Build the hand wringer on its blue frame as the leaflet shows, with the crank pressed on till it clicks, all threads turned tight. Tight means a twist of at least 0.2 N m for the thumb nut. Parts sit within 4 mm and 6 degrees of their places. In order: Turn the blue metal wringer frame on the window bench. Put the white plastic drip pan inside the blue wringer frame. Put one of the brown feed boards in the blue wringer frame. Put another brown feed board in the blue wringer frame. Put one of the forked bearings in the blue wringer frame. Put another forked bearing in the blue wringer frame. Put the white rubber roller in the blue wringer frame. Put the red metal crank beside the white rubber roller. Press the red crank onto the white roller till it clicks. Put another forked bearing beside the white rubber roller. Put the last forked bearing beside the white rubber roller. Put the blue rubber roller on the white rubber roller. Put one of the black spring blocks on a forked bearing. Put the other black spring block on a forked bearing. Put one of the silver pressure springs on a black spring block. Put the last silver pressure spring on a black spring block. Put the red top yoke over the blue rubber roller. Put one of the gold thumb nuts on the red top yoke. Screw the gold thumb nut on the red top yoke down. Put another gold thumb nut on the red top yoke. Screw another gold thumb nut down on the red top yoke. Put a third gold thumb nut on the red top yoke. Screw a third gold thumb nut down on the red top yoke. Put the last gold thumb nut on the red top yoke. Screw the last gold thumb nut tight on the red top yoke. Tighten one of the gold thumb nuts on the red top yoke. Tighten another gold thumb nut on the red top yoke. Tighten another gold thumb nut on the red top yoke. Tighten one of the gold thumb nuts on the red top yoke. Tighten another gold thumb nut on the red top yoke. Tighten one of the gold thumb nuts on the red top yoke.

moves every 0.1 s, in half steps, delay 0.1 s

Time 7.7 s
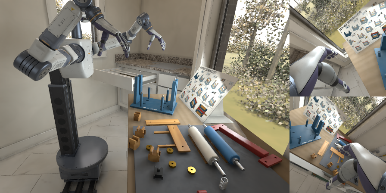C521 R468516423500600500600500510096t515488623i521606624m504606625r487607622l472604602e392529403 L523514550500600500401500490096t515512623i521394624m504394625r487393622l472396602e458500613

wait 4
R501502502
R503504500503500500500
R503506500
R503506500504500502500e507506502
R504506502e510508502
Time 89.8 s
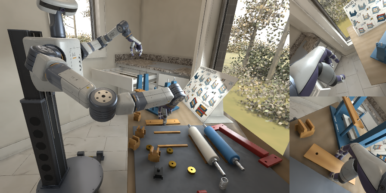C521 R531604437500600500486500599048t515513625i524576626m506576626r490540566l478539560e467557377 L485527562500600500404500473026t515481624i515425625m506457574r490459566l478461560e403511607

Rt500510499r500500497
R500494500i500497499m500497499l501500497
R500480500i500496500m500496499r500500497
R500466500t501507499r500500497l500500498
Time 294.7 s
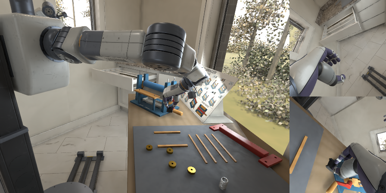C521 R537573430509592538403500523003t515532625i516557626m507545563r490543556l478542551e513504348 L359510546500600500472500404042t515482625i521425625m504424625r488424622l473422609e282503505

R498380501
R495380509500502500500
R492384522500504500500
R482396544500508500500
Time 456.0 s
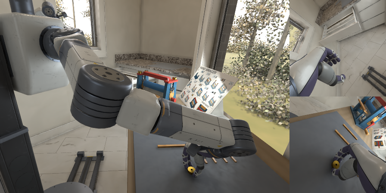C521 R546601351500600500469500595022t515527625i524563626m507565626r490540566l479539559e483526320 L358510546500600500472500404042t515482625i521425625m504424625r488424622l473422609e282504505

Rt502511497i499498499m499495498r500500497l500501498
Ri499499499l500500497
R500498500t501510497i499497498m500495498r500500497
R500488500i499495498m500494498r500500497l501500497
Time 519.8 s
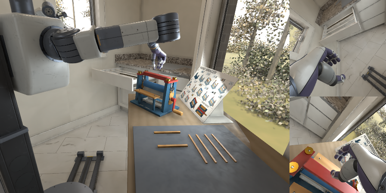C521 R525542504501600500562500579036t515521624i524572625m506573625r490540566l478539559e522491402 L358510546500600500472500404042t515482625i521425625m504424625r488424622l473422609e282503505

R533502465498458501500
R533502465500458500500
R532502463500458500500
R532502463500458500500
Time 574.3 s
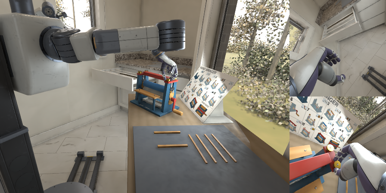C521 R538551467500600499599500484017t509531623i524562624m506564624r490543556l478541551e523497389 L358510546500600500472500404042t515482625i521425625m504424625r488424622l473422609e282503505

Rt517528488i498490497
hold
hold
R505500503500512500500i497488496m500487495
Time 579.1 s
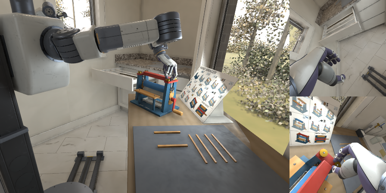C521 R539550468501600500582500443011t519534624i523557624m507564625r490543556l478541551e522490400 L359510546499600500472500404042t515482625i521425625m504424625r488424622l473422609e282503505

Rt493522491i499497499m498481491
hold
Rt492521491
Rt496511496i500498499m499490496
Rt501500500i500499500m501500500
Rt500498500i500502500m501502500
R496502493t499496500i500504500m500504500
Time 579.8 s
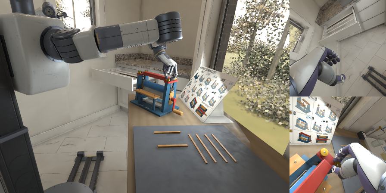C521 R539550468500600500583500444014t520533624i523558624m507566625r490543556l478541551e522490400 L359510546499600500472500404042t515482625i521425625m504424625r488424622l473422609e282503505

Rt497490500i500511500m500509500r500499502l500499501
Rt495489500i500513501m499509500r500497503l501498505
Rt494490500i500512501m499503500r500498506l500499504
Rt497496500i500505501r500499504l500499503
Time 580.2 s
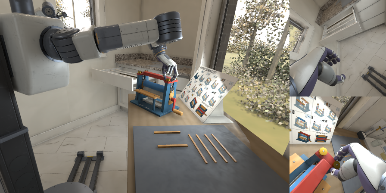C521 R539551467500600499583500444035t517522624i524571625m507575625r490540558l478540553e522490400 L358510546500600500472500404042t515482625i521425625m504424625r488424622l473422609e282503505

Rt499500500i500500501r500500503l501499504
Ri500498500r500500502l501499504
Rr500500502l501500504
Rr500500502l500500502
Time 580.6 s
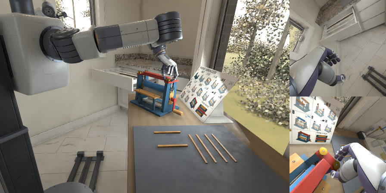C521 R539551467500600499583500444037t515521624i524572625m506573625r490540563l479539559e522490400 L358510546500600500472500404042t515482625i521425625m504424625r488424622l473422609e282503505

Rr500500502
R500498500r500500502
R500490500
R500478500
R500466500
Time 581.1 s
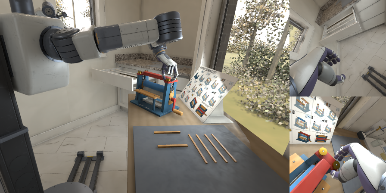C521 R539550467500600499583500444036t515521624i524572625m506573625r490540565l479539559e522490400 L359510546500600500472500404042t515482625i521425625m504424625r488424622l473422609e282503505

R500458500
R500460500
R500466500
R500482500
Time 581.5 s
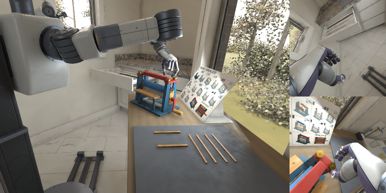C521 R539542467500600500583500444036t515521624i524572625m506573625r490540566l479539559e521488399 L358510546500600500472500404042t515482625i521425625m504424625r488424622l473422609e282503505

hold
hold
hold
R494494499502492499500
R489486499502482499500
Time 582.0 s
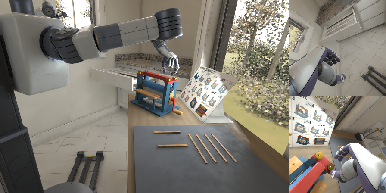C521 R539541467500600499583500444036t515521624i524572625m506573625r490540566l479539559e521487399 L358510546500600500472500404042t515482625i521425625m504424625r488424622l473422609e282503505

R483476498500470500500
R479472497500464500500e499488470
R476470496500460500500
R476470496500458500500
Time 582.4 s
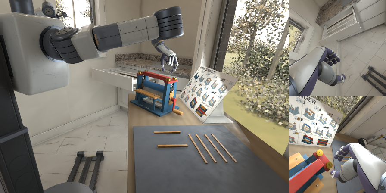C521 R535537466500600500592500461036t515521624i524572625m506573625r490540566l479539559e521486393 L358510546500600500472500404042t515482625i521425625m504424625r488424622l473422609e282503505

R475470498500458500500
R475470498500458500500
R475470498500458500500
R476468496500458500500
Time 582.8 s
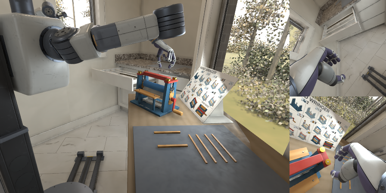C521 R531531466501600500599499488036t515521624i524572625m506573625r490540566l479539559e521486387 L358510546500600500472500404042t515482625i521425625m504424625r488424622l473422609e282503505

R476468496500458500500
R476468496500458500500
R475470498500458500500
R475470498501458502500e496502467
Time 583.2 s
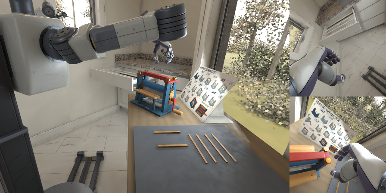C521 R526525465501600500599499516036t515521624i524572625m506573625r490540566l479539559e521487380 L358510546500600500472500404042t515482625i521425625m504424625r488424622l473422609e282503505

R475470498501458502500
R476470496500458500500
R476470496500458500500
R476468496500458500500
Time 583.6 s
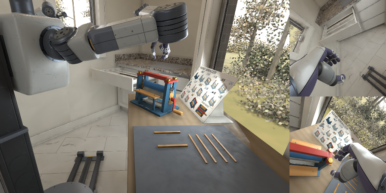C521 R521519465501600500591499542036t515521624i524572625m506573625r490540566l479539559e520488375 L358510546500600500472500404042t515482625i521425625m504424625r488424622l473422609e282503505

R475468498500458500500
R475470498500460500500
R476472496500460500500
R477472498501464502500
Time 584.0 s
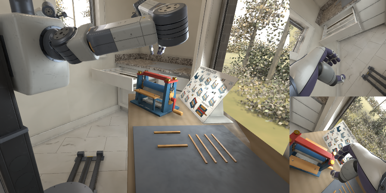C521 R516513464501600500576499565036t515521624i524572625m506573625r490540566l479539559e520490371 L358510546500600500472500404042t515482625i521425625m504424625r488424622l473422609e282503505

R483478498501472502500
R489486499501480502500
R494494499
hold
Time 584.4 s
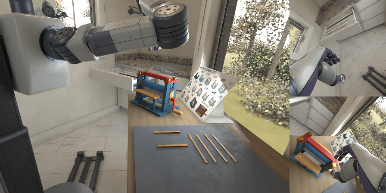C521 R513510464500600501563499577036t515521624i524572625m506573625r490540566l479539559e520491369 L358510546500600500472500404042t515482625i521425625m504424625r488424622l473422609e282503505

hold
hold
R499512521500498500500i500501500m500501500
R497524547500496500500e503480529
R493542576499492498500i500501500
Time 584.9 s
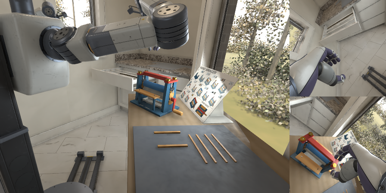C521 R513510466500600501562499578037t515521624i524572625m506573625r490540566l479539559e520490372 L358510546500600500472500404042t515482625i521425625m504424625r488424622l473422609e282503505

R489550594500490500500
R488556605500488500500
R488556608500488500500
R490558607500490500500e498484592
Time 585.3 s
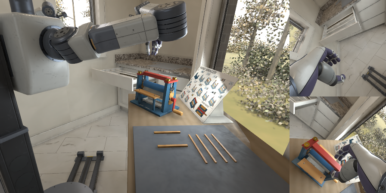C521 R511520484500600500557500582037t515521624i524573625m506574625r490540566l479539559e521485386 L358510546499600500472500404042t515482625i521425625m504424625r488424622l473422609e282503505

R490558607501490502500e494488593
R489558610503488500500e491496596
R489556610502488499500e488504598
R490556607502490499500e483508596
